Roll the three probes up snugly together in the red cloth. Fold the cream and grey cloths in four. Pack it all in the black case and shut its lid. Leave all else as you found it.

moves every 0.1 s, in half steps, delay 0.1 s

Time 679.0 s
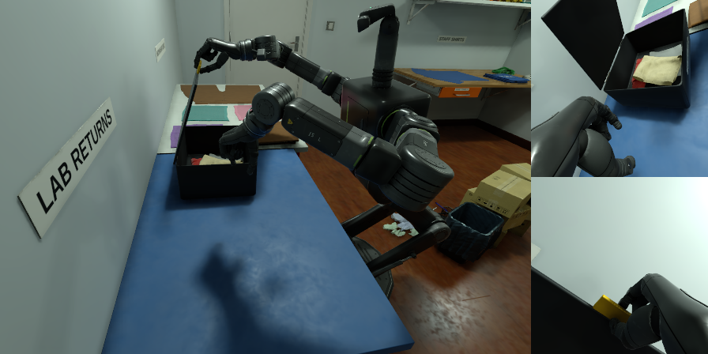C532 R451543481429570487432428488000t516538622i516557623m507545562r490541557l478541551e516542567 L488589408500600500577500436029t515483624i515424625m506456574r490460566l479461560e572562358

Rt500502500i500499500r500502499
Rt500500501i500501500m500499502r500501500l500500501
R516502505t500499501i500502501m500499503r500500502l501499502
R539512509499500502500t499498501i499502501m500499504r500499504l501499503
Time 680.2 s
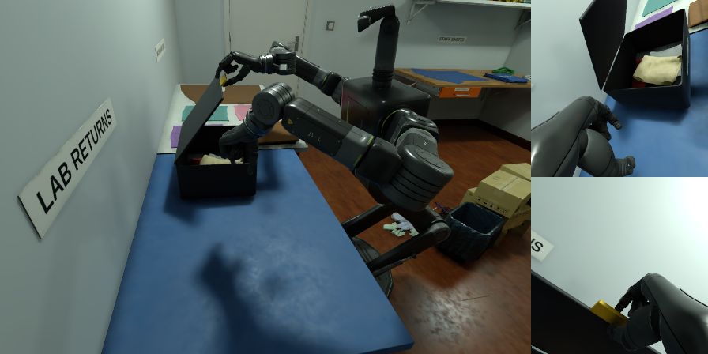C532 R467552484427567487434425488008t514530625i516563625m506543574r490540566l479538559e518544573 L488589408500600500577500436029t515483624i515424625m506456574r490460566l479461560e572562358

R499498502 B499500500
R495498501 B497500500
R491496499 B494500500
R488496497t500501500 B492500499
R486496496 B491500499
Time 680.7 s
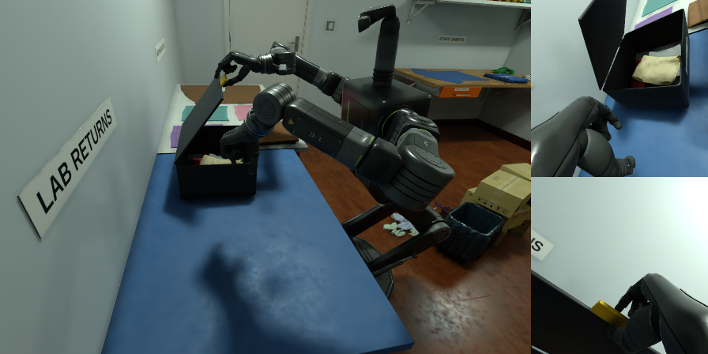C532 R466552484427567487434426488009t515529624i516563625m506543574r490540566l479539560e518544573 L489589408500600500577500436029t515483624i515424625m506456574r490460566l479461560e573562358

R479498497 B489500499
R474500496 B487500499
R473500495 B486500499
R473498495t500502500 B485500499
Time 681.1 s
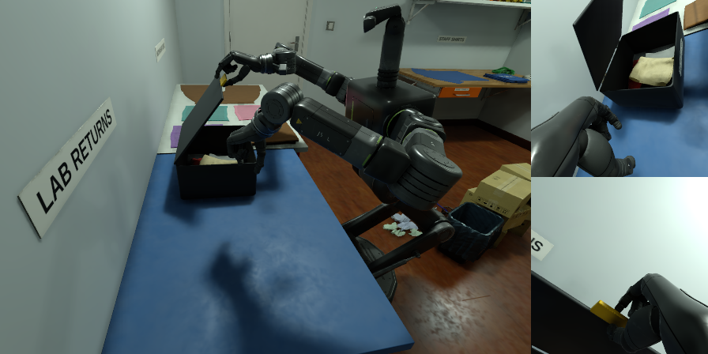C532 R466552484427567487434426488009t515530624i516563625m506543574r490540566l479539560e522545573 L493589410500600500577500436029t515483624i515424625m506456574r490460566l479461560e577562359

R469496493e495502492 B484500499
R469496493499498502500e497500493 B484500499
R466496494t500501500 B484500499
R466498494 B483500499
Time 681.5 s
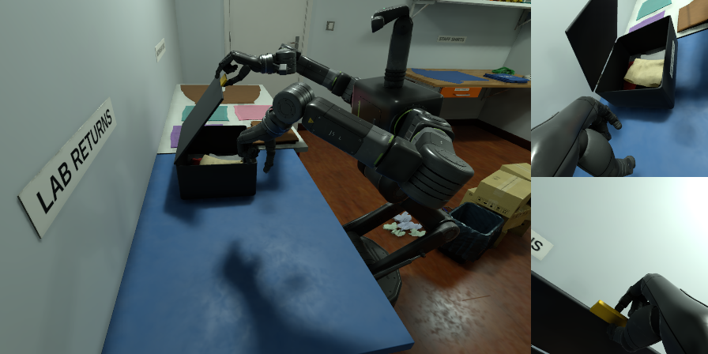C532 R467551484427567487434426488008t515530624i516563625m506543574r490540566l479539560e528546572 L500589411500600500576500436029t515483624i515424625m506456574r490460566l479461560e583561360

R466498494 B483500499
R469498493 B484501499
R471498494 B485501499
R471498494 B485500499
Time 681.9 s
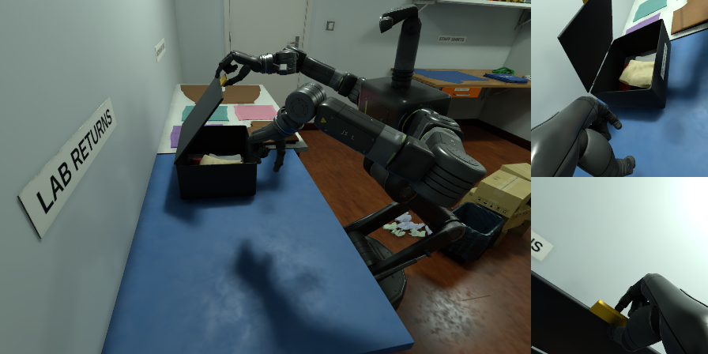C532 R467551484427567487434425488008t515530624i516563625m506543574r490540566l479539560e534547571 L506589413500600500576500435029t515483624i515424625m506456574r490460566l479461560e589562362

R475498495 B487500499
R478498498t500502500 B489500499
R480498498 B490500499
R483498497e498498492 B491500500
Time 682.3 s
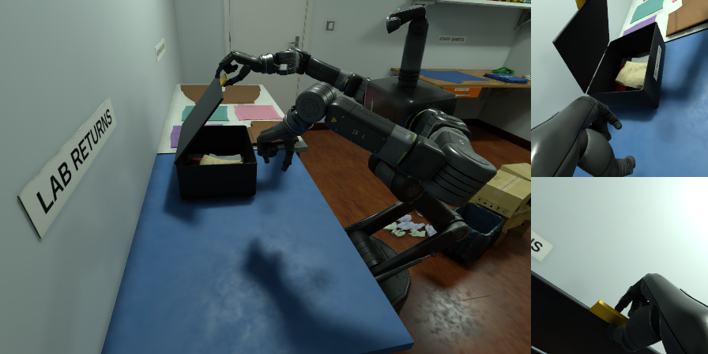C532 R467551484426566487435425489008t515530624i516563625m506543574r490540566l479539560e538548570 L511589414500600500576500435029t515483624i515424625m506456574r490460566l479461560e594562362

R488496500e500494496 B494500500
B496500500
R497498501
hold
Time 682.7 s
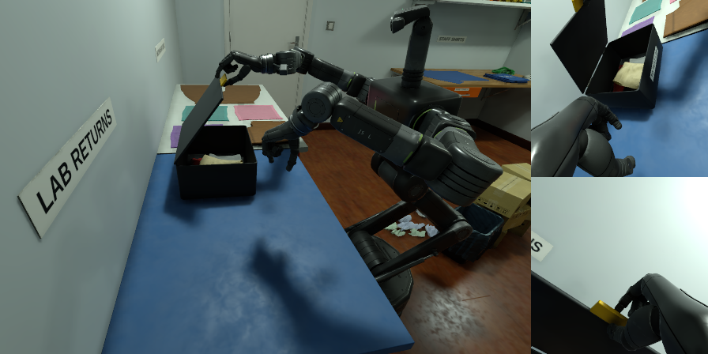C532 R467551484426566487435425488008t515530625i516563625m506543574r490540566l479539560e541547569 L514589414500600500576500435029t515483624i515424625m506456574r490460566l479461560e597562363

hold
R501498503
Rt500501499
hold
hold
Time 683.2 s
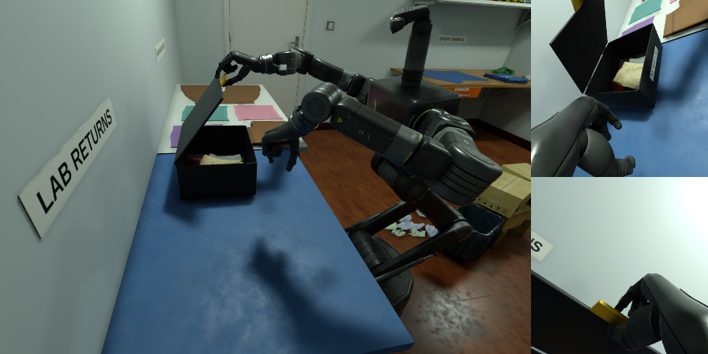C532 R466552484426566487435425489008t515531624i516563625m506543574r490540566l479539560e541547569 L514589414500600500576500435029t515483624i515424625m506456574r490460566l479461560e597562363

Rt500501500
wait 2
R520510502t500499500i500502500
R537522504501500503500t500498500
R550534506
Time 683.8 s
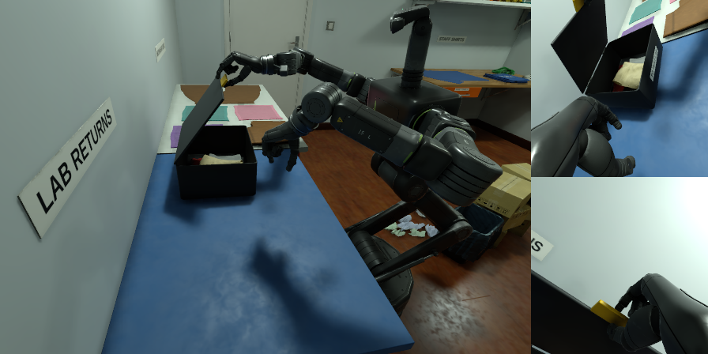C532 R468553484426566487435425489009t515530624i516564625m506543574r490540566l479539560e541548570 L514589414500600500576500435029t515483624i515424625m506456574r490460566l479461560e597562363

R548536510500500504500
R545540510e501518514
R543544509498500503500e501518514
R543548509e500520512
